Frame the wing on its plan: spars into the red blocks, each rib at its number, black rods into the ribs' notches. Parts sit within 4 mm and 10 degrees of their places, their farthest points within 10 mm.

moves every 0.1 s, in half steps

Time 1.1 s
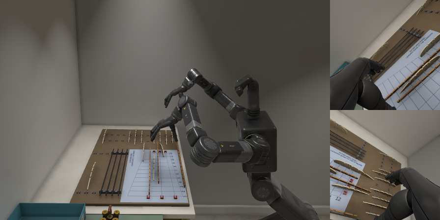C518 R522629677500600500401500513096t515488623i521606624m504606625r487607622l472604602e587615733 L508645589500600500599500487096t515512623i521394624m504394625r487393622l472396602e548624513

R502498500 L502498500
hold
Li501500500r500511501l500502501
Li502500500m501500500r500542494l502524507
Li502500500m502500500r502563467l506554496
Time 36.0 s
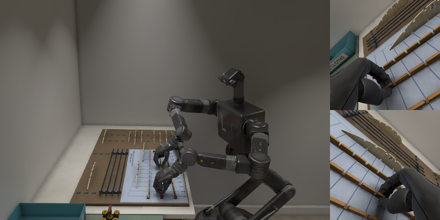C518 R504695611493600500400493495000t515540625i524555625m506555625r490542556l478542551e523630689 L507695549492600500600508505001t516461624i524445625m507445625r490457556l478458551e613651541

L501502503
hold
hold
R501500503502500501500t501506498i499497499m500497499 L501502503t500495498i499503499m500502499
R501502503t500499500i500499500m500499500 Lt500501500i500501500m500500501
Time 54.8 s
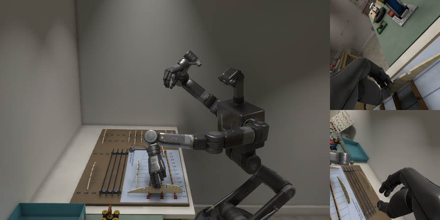C518 R512592654474594478428466439014t515532625i523562625m507561625r490541566l478540559e531598746 L501685544526596494495508600000t515461624i524447625m506447625r490458556l478459551e568640573

L500510500499500496500
L500510500
L501512503
L502510501
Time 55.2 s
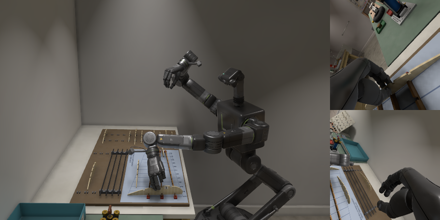C518 R512592655474594478428466439014t515532625i523562625m507561625r490540566l478540559e531598745 L501687544528596493495508600000t515461624i524447625m506447625r490458556l478459551e566641575

L506508502499500502500
L504508501501500504500
L504512499500500506500
L502512501
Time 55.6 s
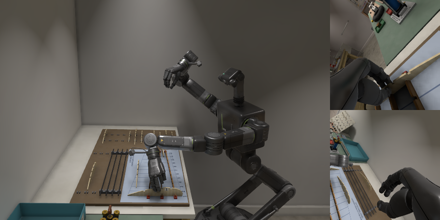C518 R512592654474594478428466439014t515532625i523562625m507561625r490540566l478540559e531598745 L501689544526596493495508600000t515461624i524447625m506447625r490458556l478459551e567642574

L504508501
L504506501
L502504501
L502502501
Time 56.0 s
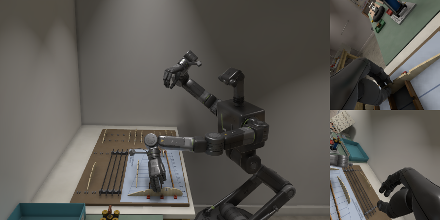C518 R512592655474594478428466439014t515532625i523562625m507561625r490540566l478540559e531598745 L501689544525597493495508600000t514460624i524447625m506447625r490458556l478459551e568642573

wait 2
Lt501490496i498505498m500505497
R504496501 Lt500498500i500501500m500501500
R502494501 L504500501t500501500i500499500m500499500
L504498501t500501500i500499500m500499500
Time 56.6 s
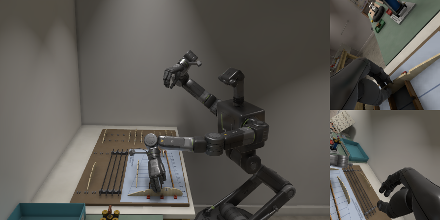C518 R512592655474594478428466439014t515532625i523562625m507561625r490540566l478540559e531598745 L501689544525597493495508600002t514462624i524446625m506445625r490458556l478459551e568642573

R503494499 Lt500502500i500498500m500498500
L503494499t500502500i500498500m500498500
R504494501 Lt501505500i500494500m500494500r500501502l500501501
R504494501499498502500 Lt501504500m500495500r500501504l501503503
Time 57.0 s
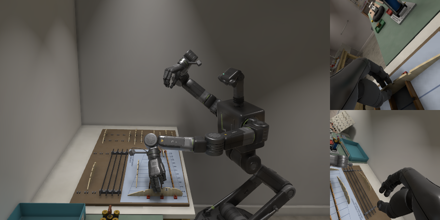C518 R512591654474594478428466439014t515532625i523562625m507561625r490540566l478540559e531597745 L501689544525597493495508600010t514466624i524441625m506441625r490459557l478459552e568642573

R504490495497496503500 L504496501l501502505
R507482486494492504500 L504494501r500501506l500501503
R511462474491486508500 L502488501l500500502
R515440461488480511500 L502478501r500500504l500500502
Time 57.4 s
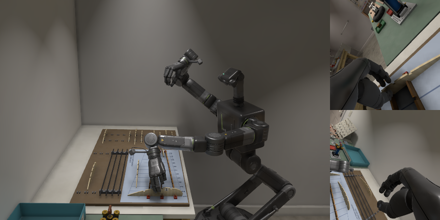C518 R513586651472592473434461436014t515532625i523562625m507561625r490540566l478540559e531597744 L501688544525597493495508600013t515467624i524439625m506439625r490460564l478461556e568642572

R521414446482472515500 L502468501r500500502
R525398434479466518500 L504460501r500500502l501500502
R527388427474462521500 L502456501
R527390422470460519500 L502456501l500500502
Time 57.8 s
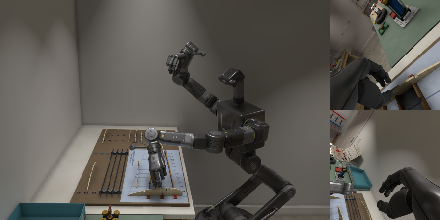C518 R517567638470584454454445430014t515532625i523562625m507561625r490540566l478540559e531593736 L502681544525597493495508600014t515467624i524439625m506439625r490460566l479461558e568639573

R524398424469460517500 L502458501
R521414431471464516500 L504462501l500500501
R517448449477472511500 L502468501
R514480467485482507500 L501472503
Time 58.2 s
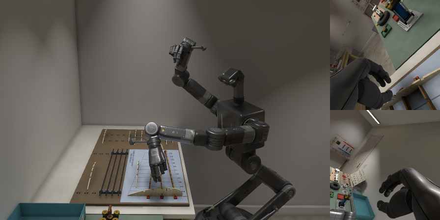C518 R520553625475572436474431432014t515532625i523562625m507561625r490540566l478540559e531593725 L502674543525597493495508600014t515467624i524439625m506439625r490460566l479461560e568635573

R506500487492492504500 L503484503
hold
hold
R504498501
L502498501
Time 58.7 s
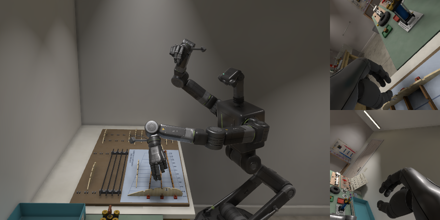C518 R521554624476571434476429433014t515532625i523562625m507561625r490541566l478540559e530594724 L502673544525597493495508600014t515467624i524439625m506439625r490460566l479461560e568634574

hold
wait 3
R501498504
hold
hold
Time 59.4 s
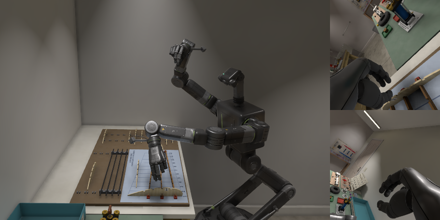C518 R521554624476571434476429433014t515532625i523562625m507561625r490541566l478540559e530594725 L502673544525597493495508600014t515467624i524439625m506439625r490460566l479461560e568634574

hold
hold
B499502495
B498504487
B497507476
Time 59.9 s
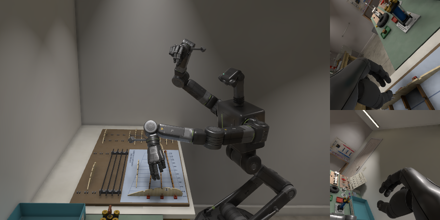C518 R520554626474571434475429434014t515532625i523562625m507561625r490540566l478540559e531594726 L499673546525597493497508600014t515467624i524439625m506439625r490460566l479461560e567634574

B495510466
B494513457
B493516449
B492518441
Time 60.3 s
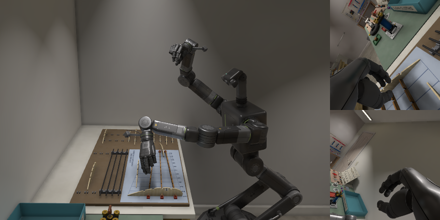C518 R519553636466571438466429438014t515532625i523562625m507561625r490540566l478540559e541594733 L488673559524597490510508599014t515467624i524439625m506439625r490460566l479461560e559634578

B491520435
B491522428
R504498500 B491524424
B490525419
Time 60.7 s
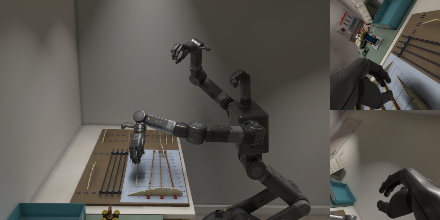C518 R519554652454571447454429446014t515532625i523562625m507561625r490540566l478540559e561594742 L473673584521597485531508595014t515467624i524439625m506439625r490460566l479461560e547634587

B489525417
B489526416
B489527414
B490526415
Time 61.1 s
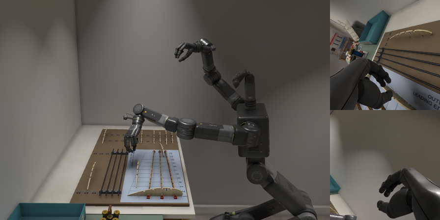C518 R525554670442571459442429459014t515532625i523562625m507561625r490540566l478540559e586594747 L463673615517597480553508584014t515467624i524439625m506439625r490460566l479461560e536634600

B490525417
B490524421
B490523426
B491521432
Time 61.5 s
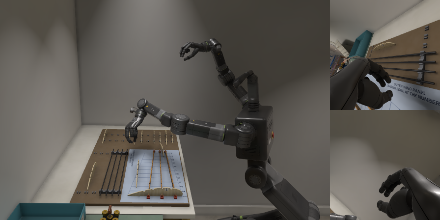C518 R533554685434571473435429473014t515532625i523562625m507561625r490540566l478540559e611594747 L460673645512597477570508571014t515467624i524439625m506439625r490460566l479461560e528635615

B492519437
B493517445
B494514454
B495512462
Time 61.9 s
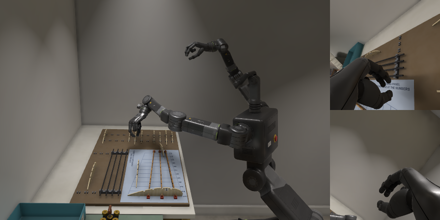C518 R540554694431571484431429483014t515532625i523562625m507561625r490540566l478540559e628594743 L463673666508597475580508559014t515467624i524439625m506439625r490460566l479461560e524635627

B496508472
B497506481
B498502491
hold
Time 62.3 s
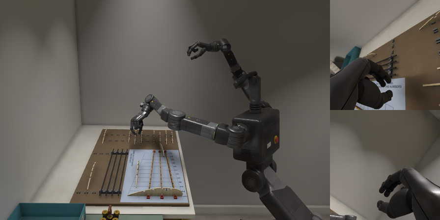C518 R543554697430571487431429487014t515532625i523562625m507561625r490540566l478540559e634594741 L464673673507597475583508555014t515467624i524439625m506439625r490460566l479461560e524635631

hold
hold
hold
hold
E505501
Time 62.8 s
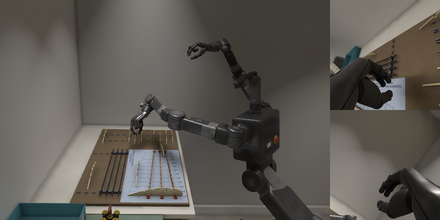C518 R543554697430571487431429486014t515532625i523562625m507561625r490540566l478540559e634594741 L464673673507597475583508555014t515467624i524439625m506439625r490460566l479461560e524634631

E526506
E558513
E591520
E614525
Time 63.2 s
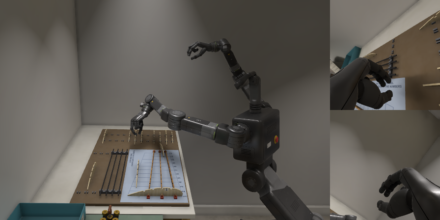C518 R543554697430571487431429486014t515532625i523562625m507561625r490540566l478540559e634594741 L464673673507597475583508555014t515467624i524439625m506439625r490460566l479461560e524634631

E620527
E607524
E576517
hold
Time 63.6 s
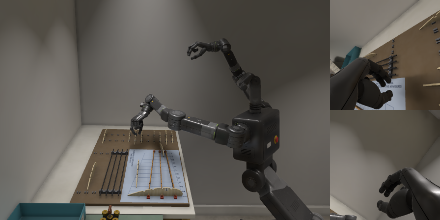C518 R543554697430571487431429487014t515532625i523562625m507561625r490540566l478540559e634594741 L464673672507597475583508555014t515467624i524439625m506439625r490460566l479461560e524634631

hold
hold
hold
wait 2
L504498502
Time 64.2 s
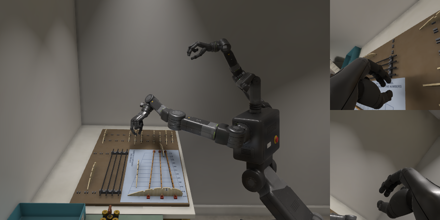C518 R543554697430571487431429487014t515532625i523562625m507561625r490540566l478540559e634594741 L464673673507597475583508555014t515467624i524439625m506439625r490460566l479461560e524634631

L506498516506508504500
L508500538512516508500
L511502568522528514500
L515508594530538518500
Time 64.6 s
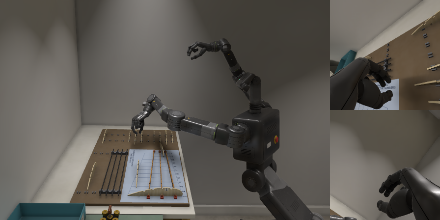C518 R543554697430571487431429487014t515532625i523562625m507561625r490540566l478540559e634594741 L465673677502598480586508550014t515467624i524439625m506439625r490460566l479461560e523635630

L517518612538546520500
L517528622542552520500
L515534618542550518500e494534490
L513538604538544514500
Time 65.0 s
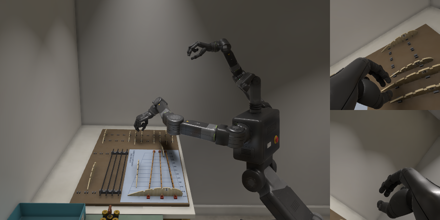C518 R543554697430571487431429487014t515532625i523562625m507561625r490540566l478540559e634594741 L467679702487599509597511521014t515467624i524439625m506439625r490460566l479461560e522641627

L509540570526530508500
L506538538516516504500
L502524514
L502510504504502502500
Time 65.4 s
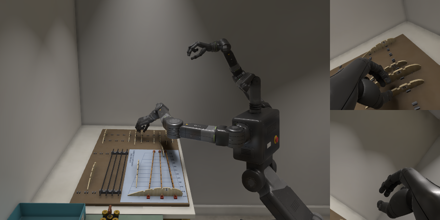C518 R543554697430571487431429487014t515532625i523562625m507561625r490540566l478540559e634594741 L468686713485596523599513509014t515467624i524439625m506439625r490460566l479461560e522646627

hold
hold
L502510498
L502522498500500502500
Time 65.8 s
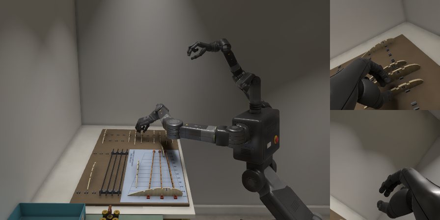C518 R543554697430571487431429486014t515532625i523562625m507561625r490540566l478540559e634594741 L468686713485596523599513509014t515467624i524439625m506439625r490460566l479461560e522646627

L502532498
L502530498
L502520498
L502506498
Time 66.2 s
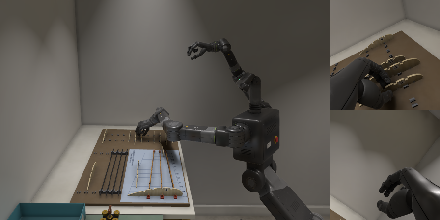C518 R543554697430571487431429487014t515532625i523562625m507561625r490540566l478540559e634594741 L468692713484596523599514509014t515467624i524439625m506439625r490460566l479461560e522650626

hold
hold
Lt500496500i500505500m500505500
hold
Li500505500m500505500
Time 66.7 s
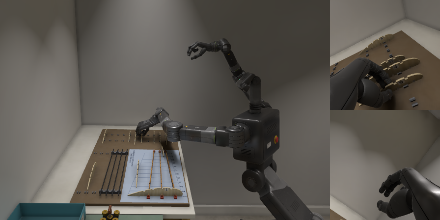C518 R543554697430571487431429487014t515532625i523562625m507561625r490540566l478540559e634594741 L468692713484596523599514509007t515465624i524442625m506442625r490460566l479461560e522650626

Lt500497501i500505500m500505500
Lt500497501i500505500m500505500
Lt500496500i500505500m500505500
L502492500t500495498i499502499m500502499
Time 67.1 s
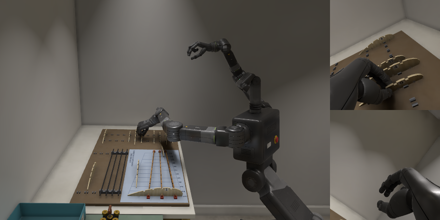C518 R543554697430571487431429487014t515532625i523562625m507561625r490540566l478540559e634594741 L468692713484596523599514509001t515463625i524447626m506447626r490460566l479461560e522650626

L502482500t501488495i498504497m500504496r500500497l500499498
L502464500t502481492i498507496m500507495l501500497
L502446498i498508497m499508496r500500497l501500497e498470504
L502440498i498509497r500500497l501499497
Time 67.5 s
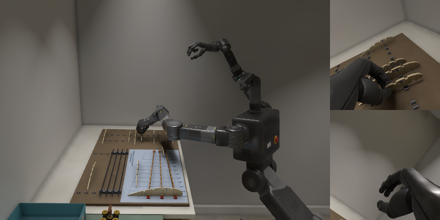C518 R543554697431571487431429487014t515532625i523562625m507561625r490540566l478540559e634594741 L468687713484596523599514509000t515461624i524447625m507447625r490460563l479461557e522647626

L502448498m499509496r500500497l500500498
L502466498r500500497l500500498
Lr500500497l500500498
L500492500
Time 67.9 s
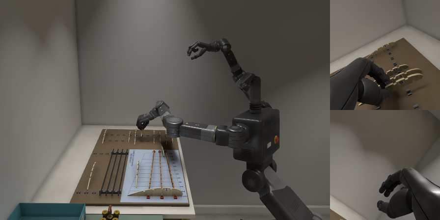C518 R543554697430571487431429486014t515532625i523562625m507561625r490540566l478540559e634594741 L468680713484596523599514509000t515461624i524447625m506447625r491460560l479460554e521643626

L502496500r499499497l500499498
hold
L504496496500502500500
L506494480500508500500r500499499l500499499
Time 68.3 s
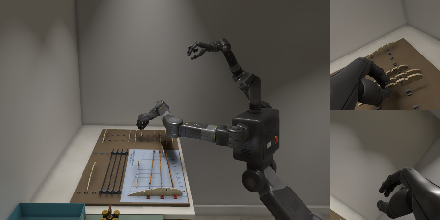C518 R543554697430571487431429487014t515532625i523562625m507561625r490540566l478540559e634594741 L468680713484596523599514508000t515461624i524447625m506447625r490459557l479459552e521643626

L512490458500518500500
L519484426500534498500
L527478400500548498500r500498499e471498350
L533472376500560498500e480496324
